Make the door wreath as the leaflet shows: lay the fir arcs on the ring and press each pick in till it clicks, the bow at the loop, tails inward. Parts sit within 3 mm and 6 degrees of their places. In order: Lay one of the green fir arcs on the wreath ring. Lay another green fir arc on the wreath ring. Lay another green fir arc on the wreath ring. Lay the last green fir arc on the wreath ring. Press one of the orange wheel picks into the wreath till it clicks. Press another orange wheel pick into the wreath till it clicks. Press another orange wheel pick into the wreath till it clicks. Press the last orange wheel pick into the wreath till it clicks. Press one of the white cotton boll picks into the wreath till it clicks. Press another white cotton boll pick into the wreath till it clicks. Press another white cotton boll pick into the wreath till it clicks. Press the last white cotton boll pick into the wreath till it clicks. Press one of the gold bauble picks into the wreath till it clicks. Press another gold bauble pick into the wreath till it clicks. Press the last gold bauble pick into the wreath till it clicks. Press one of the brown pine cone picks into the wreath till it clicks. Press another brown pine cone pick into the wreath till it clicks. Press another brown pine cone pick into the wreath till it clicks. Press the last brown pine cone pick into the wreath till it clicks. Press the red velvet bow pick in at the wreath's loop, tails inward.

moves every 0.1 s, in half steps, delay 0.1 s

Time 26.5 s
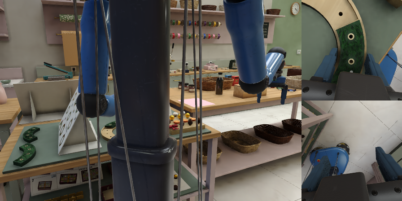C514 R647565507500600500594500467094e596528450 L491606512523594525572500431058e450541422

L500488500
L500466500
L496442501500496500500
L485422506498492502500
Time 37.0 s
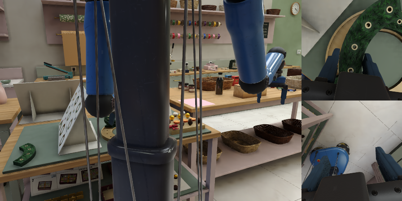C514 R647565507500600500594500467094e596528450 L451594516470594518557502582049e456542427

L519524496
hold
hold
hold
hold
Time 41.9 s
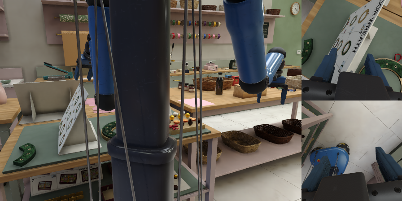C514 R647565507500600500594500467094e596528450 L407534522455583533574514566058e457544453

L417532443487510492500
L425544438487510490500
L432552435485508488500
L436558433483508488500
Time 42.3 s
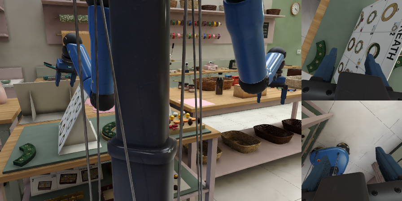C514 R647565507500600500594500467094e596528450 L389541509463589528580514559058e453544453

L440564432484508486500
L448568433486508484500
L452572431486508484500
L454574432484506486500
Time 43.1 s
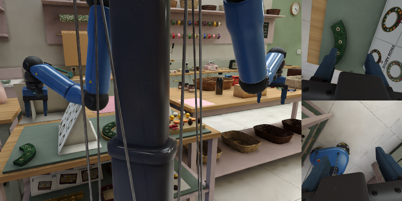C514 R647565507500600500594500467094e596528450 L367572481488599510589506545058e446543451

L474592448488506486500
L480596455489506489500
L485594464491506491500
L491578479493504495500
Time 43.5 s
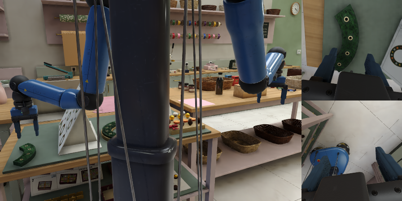C514 R647565507500600500594500467094e596528450 L362595469499600502592500539058e440542451

L495558489
L501532496498500500500
hold
hold
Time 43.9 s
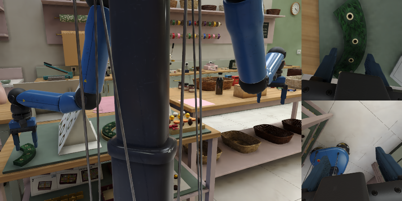C514 R647565507500600500594500467094e596528450 L361603467500600500592499539058e439542451

hold
hold
L503508504
L507518509
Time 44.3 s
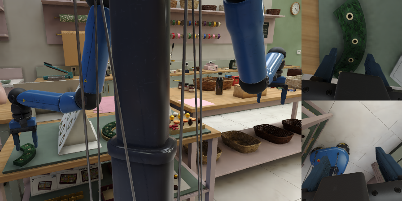C514 R647565507500600500594500467094e596528450 L361603468500600500592500539058e439542451

L505526507500498500500
L502526502
L500520500
L498512500
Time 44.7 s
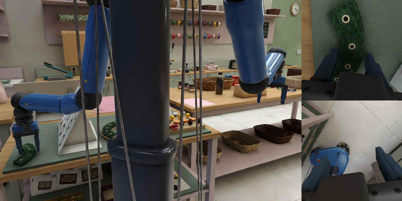C514 R647565507500600500594500467094e596528450 L362609469500600500592500540058e439542451

hold
hold
L500500498500500500460
L502500498500500500460
L500500500500500500460
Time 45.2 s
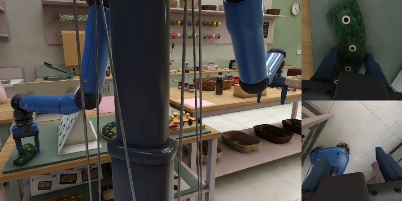C514 R647565507500600500594500467094e596528450 L362610469500600500592500540058e439542451

hold
L500500500500500500460
L500500500500500500490
L500496500500500500490
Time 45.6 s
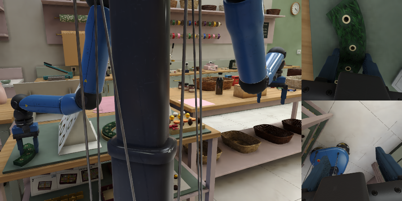C514 R647565507500600500594500467094e596528450 L362610469500600500592500540049e439542451

L500478500500500500490
L500458500
L500454500
L500460498
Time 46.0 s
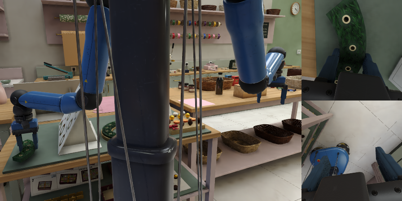C514 R647565507500600500594500467094e596528450 L362603469500600500592500540049e440542451

L500476498
L500492500
hold
hold
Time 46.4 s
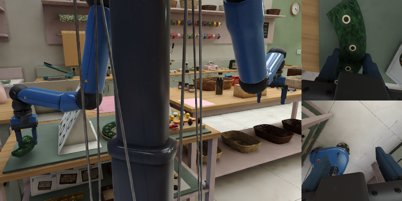C514 R647565507500600500594500467094e596528450 L362600469500600500592500540049e440542451

hold
hold
L513478508502502502500
L526452517501504504500
L535432527503508508500
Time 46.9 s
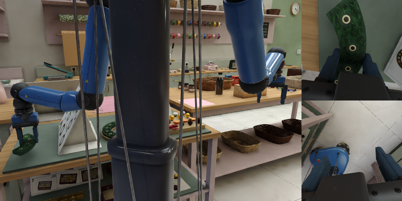C514 R647565507500600500594500467094e596528450 L364595470498600501592501539049e443543451

L540420537505514511500
L539414543504518515500
L536412549506518517500
L534414553508518519500
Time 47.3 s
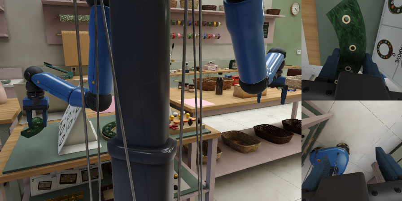C514 R647565507500600500594500467094e596528450 L372579478489599504595510529049e449544450

L531416554507520521500
L531416558507520523500
L532418561507520523500
L534420563509518523500
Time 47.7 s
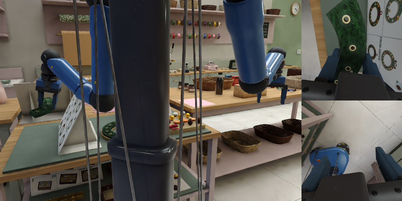C514 R647565507500600500594500467094e596528450 L380558492471595513595527514049e455544450

L534422565509516523500
L536424567509516521500
L537426569509514521500
L539430570512512520500
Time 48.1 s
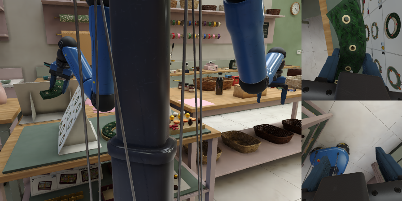C514 R647565507500600500594500467094e596528450 L387543505459589522591540507049e454544451

L543434572512510518500
L549440573512508516500
L555446574514506514500
L561454574515504508500
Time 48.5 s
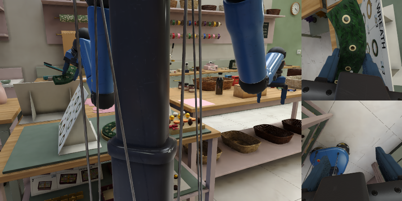C514 R647565507500600500594500467094e596528450 L397529521449580532585552505049e453544457

L569464573516502502500
L578482569517498496500
L583498563518494488500
L586522549515492480500
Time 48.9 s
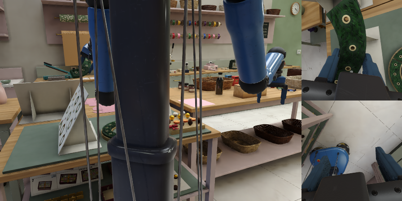C514 R647565507500600500594500467094e596528450 L413523537449575541585552512049e454542465

L588544534509490475500
L587564515504488470500
L581576500500488468500
L572584487494488469500
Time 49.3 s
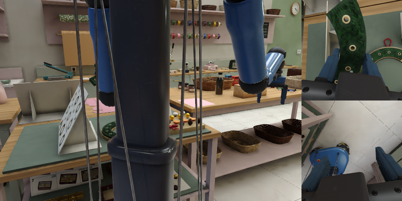C514 R647565507500600500594500467094e596528450 L432533543460581542591534522049e458543464

L565588478490488470500
L560590471487490472500
L557590467485492474500
L555590465483492476500
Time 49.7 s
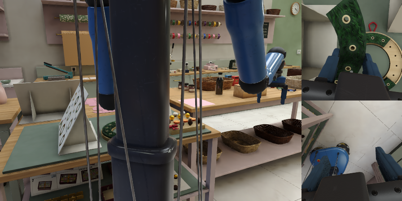C514 R647565507500600500594500467094e596528450 L447553538475591532595516528049e459544455

L553590463483494478500
L552590460482496482500
L550590458480496483500
L550588460480498483500
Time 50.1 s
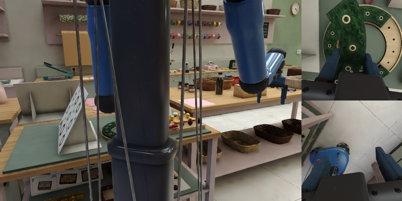C514 R647565507500600500594500467094e596528450 L458573530488598518595506531049e459544446

L551586462482500486500
L556584471483502488500
L557580477483502490500
L550560490489502493500
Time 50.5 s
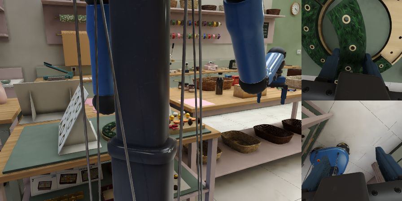C514 R647565507500600500594500467094e596528450 L470592523498600504595501531049e458544442

L538536501494502497500
L520516503
L506504501
hold
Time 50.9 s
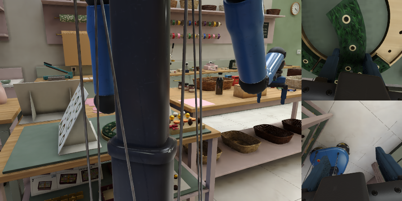C514 R647565507500600500594500467094e596528450 L477600522499600500595501530049e459544445

hold
hold
L511494522500494500500
L526490546500486500500
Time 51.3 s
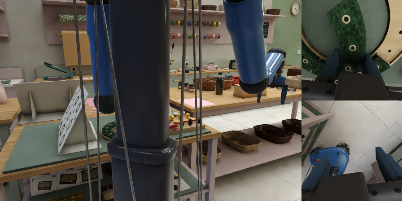C514 R647565507500600500594500467094e596528450 L478599524500600500595500532049e459544446

L540496568500480500500
L548506581500476500500
L553508588500474498500
L550506583500474498500
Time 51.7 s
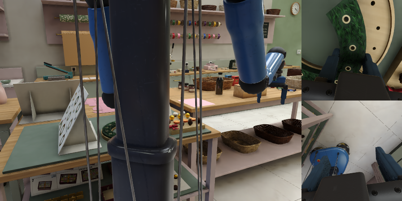C514 R647565507500600500594500467094e596528450 L488600541500600500588501548049e465543465

L535514559502480500500
L520522533502488500500
L507516511
hold
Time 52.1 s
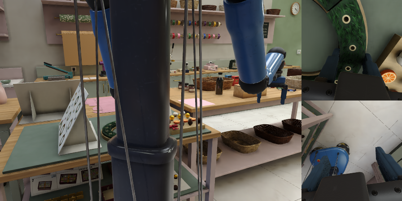C514 R647565507500600500594500467094e596528450 L493603550499600500582501557049e468540474

hold
hold
L500508500
L502514500
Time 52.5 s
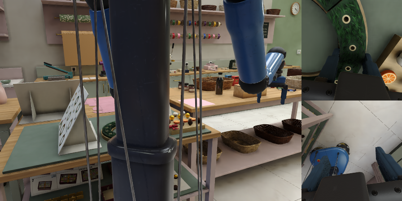C514 R647565507500600500594500467094e596528450 L493604550500600500582500557049e468540474

L502516498
L500514498
L500510500500500498500
hold
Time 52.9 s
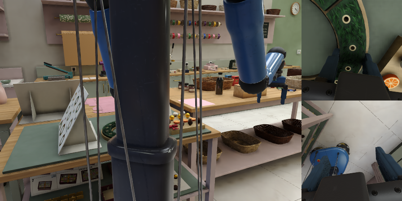C514 R647565507500600500594500467094e596528450 L493607549500600500582500557049e468540474

L500502500
hold
L500502500500500498510
L500502500500500498509
hold
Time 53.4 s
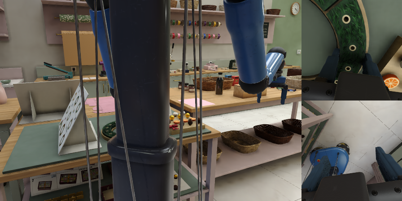C514 R647565507500600500594500467094e596528450 L493607550500600500582500557049e468540474

hold
hold
hold
L500498500
L500480500
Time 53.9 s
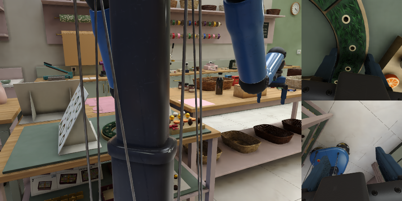C514 R647565507500600500594500467094e596528450 L493607550500600500582499557058e468540474

L500460498500502500500
L505454493500514502500
L508456487500528502500
L512458481500534500500
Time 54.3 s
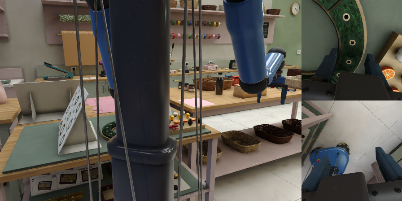C514 R647565507500600500594500467094e596528450 L494600549500600500585500553058e468540473

L513462479500536500500
L513460477500536500500
L515458478498534500500
L512468481498526500500
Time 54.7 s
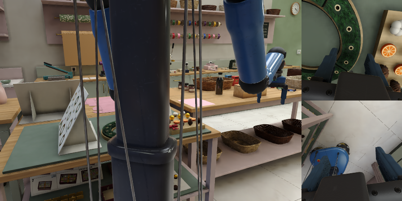C514 R647565507500600500594500467094e596528450 L497590544500600501597500525058e468541469

L508482487500520500500
L505494493
hold
hold
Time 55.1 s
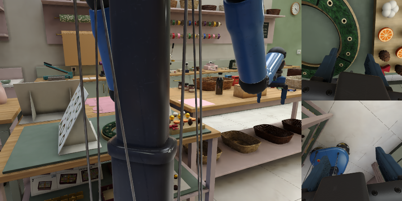C514 R647565507500600500594500467094e596528450 L499587542500600501599500513058e468541469

hold
B501498501
B504491507
B509481515
B513471522
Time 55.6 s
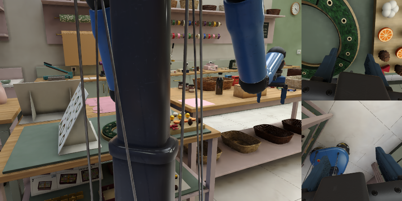C514 R647564508500600500595500468094e597528451 L499587542501600501599499514058e469541468

B517463528
B521455534
B525449539
L502500500 B527445543
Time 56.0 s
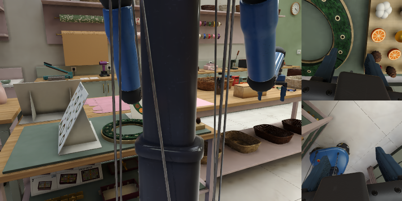C514 R656565522500600500597500476094e610528461 L505587543500600501597499523058e482541467

B528442546
B529441547
B529441547
B528443545
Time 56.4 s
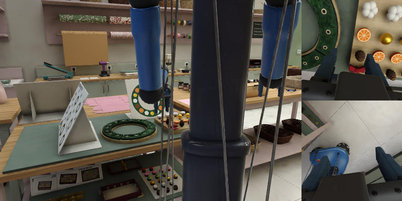C514 R668565549500600500600500491094e635528484 L516587546500600501593500537058e507541468

B526447542
B524452538
B520458533
B516465527
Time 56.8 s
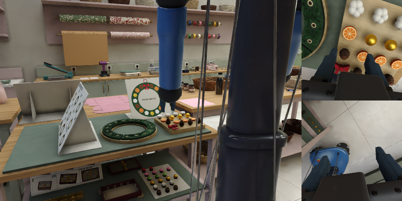C514 R675565573500600500600500504094e649528503 L525587551500600500587500549058e524541472

B512474520
B507484513
hold
hold
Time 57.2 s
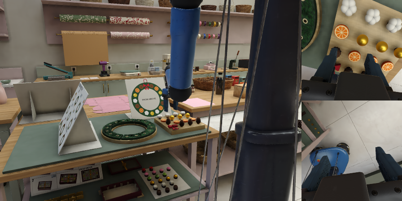C514 R677565583500600500600500509094e653528509 L528587553500600500585500553058e530541473

hold
hold
hold
hold
